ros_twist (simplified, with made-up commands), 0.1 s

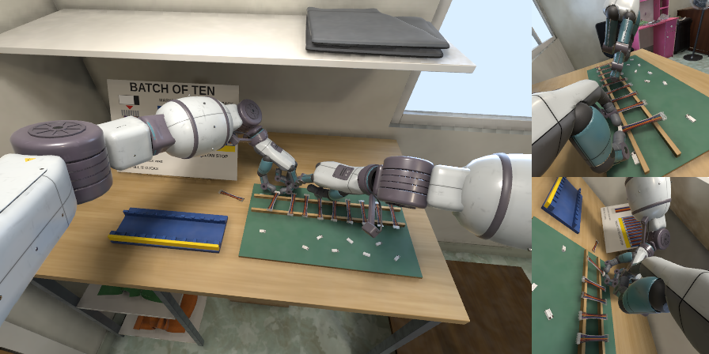R 660 -166 103, 41 -10 -91, 57 80 17, 0, tips 45 96 117, 40 136 149, 7 49 80. L 729 -39 21, -34 3 -94, 21 98 -5, 2, tips 24 -42 133, 27 -74 135, 9 -55 79. Base. Head 0 46. Camera 203 0 630, 70 0 -72, 0 -100 0

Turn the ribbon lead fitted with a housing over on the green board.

right_twist: {linear: {x: 0.000, y: 0.000, z: 0.000}, angular: {x: 0.00, y: 0.00, z: 0.00}}
right_gripper: {position: 0.000}
right_thumb: {thumb_x: 0.000, thumb_y: 0.000, thumb_z: 0.000}
right_index: {index_x: 0.000, index_y: 0.000, index_z: 0.000}
right_middle: {middle_x: 0.000, middle_y: 0.000, middle_z: 0.000}
left_twist: {linear: {x: 0.004, y: 0.002, z: 0.099}, angular: {x: 0.00, y: 0.00, z: 0.00}}
left_gripper: {position: 0.000}
left_thumb: {thumb_x: 0.000, thumb_y: 0.000, thumb_z: 0.000}
left_index: {index_x: 0.000, index_y: 0.000, index_z: 0.000}
left_middle: {middle_x: 0.000, middle_y: 0.000, middle_z: 0.000}
cmd_vel: {linear: {x: 0.000, y: 0.000}, angular: {z: 0.00}}
head: {pan: 0.00, tilt: 0.00}
